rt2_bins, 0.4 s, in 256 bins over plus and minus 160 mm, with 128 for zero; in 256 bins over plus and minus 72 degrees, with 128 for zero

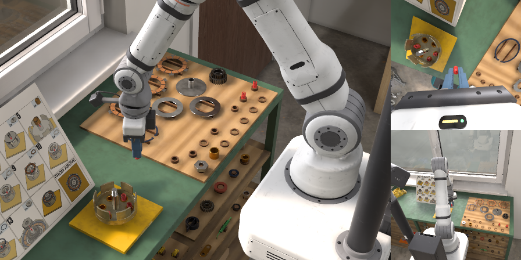R 478 105 137, 0 0 -100, 49 -87 0, 11. Base. Camera -191 1011 1192, 37 -65 -66, -86 -51 2

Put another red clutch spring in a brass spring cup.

0 140 203 130 128 128 128 238 128 128 128
